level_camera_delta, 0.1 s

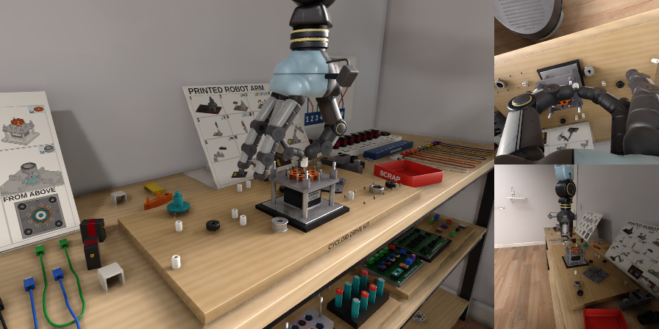R 97 139 508, -1 100 0, -92 -1 -38, 4, tips 0 -16 158, 30 96 176, 0 11 161, -30 99 175. Camera 293, 0 29 96, 100 1 0

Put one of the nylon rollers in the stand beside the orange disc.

R528499543499486499496t500507496i500500500m500489494r500498501
